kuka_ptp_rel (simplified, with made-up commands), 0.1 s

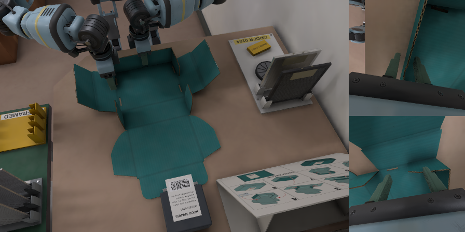R joints 113 34 -81 94 84 -94 -28, 544 -163 85, -1 1 -100, -100 5 1, 70. L joints 111 9 -87 92 82 -93 -9, 462 -27 53, -3 1 -100, 100 -5 -3, 30. Torso joints 356. Base. Camera 1147 -126 799, -47 15 -87, 31 95 0

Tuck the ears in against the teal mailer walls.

R: GRIP(70.1)
L: PTP_REL {A1 -0.02, A2 -0.04, A3 -0.01, A4 0.01, A5 -0.06, A6 0.02, A7 0.05}
